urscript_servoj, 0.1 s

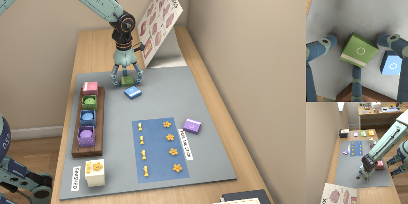R joints -21 43 88 -4 43 113, 514 207 25, 1 0 -100, 1 -100 0, 75, tips 0 -45 147, 39 23 147, -40 22 147. Torso joints 291. Base. Camera 442 -677 673, 15 74 -66, 98 -20 1
servoj([-0.3722, 0.7483, 1.5332, -0.0652, 0.7440, 1.9745])
rq_move(121)
set_thumb([0.000, -0.045, 0.147])
set_index([0.039, 0.023, 0.147])
set_middle([-0.040, 0.022, 0.147])
set_torso([0.291])
set_base([0.000, 0.000, 0.0000])

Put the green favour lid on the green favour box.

servoj([-0.3723, 0.7482, 1.5337, -0.0653, 0.7427, 1.9747])
rq_move(124)
set_thumb([0.000, -0.043, 0.147])
set_index([0.037, 0.022, 0.147])
set_middle([-0.037, 0.021, 0.147])
